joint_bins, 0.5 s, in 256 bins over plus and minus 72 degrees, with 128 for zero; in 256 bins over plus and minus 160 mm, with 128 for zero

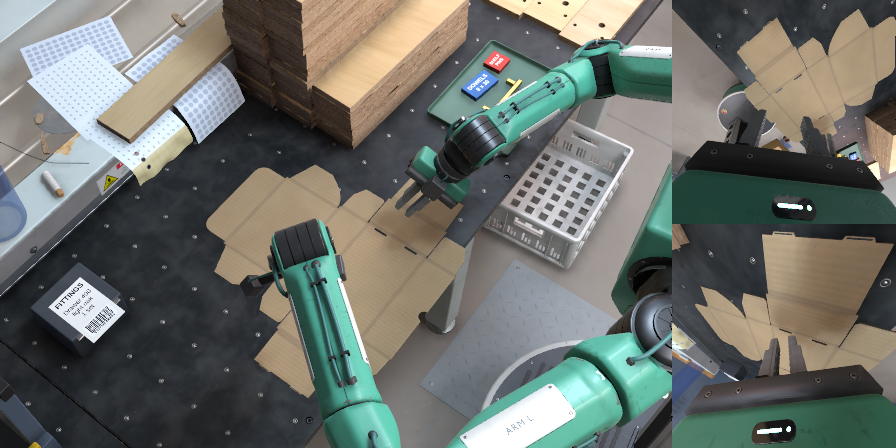R joints 44 27 -66 115 34 -75 156, 537 14 924, 44 37 -82, -87 -3 -49, 13. L joints 99 64 -99 109 102 -78 82, 539 315 1073, 3 -24 -97, 62 -76 20, 52. Torso joints 702. Base. Camera 168 876 2308, 28 -46 -84, -87 -50 -2

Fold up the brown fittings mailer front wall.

129 128 127 128 128 128 129 31 121 126 123 121 128 149 152 51 128 128 128 128
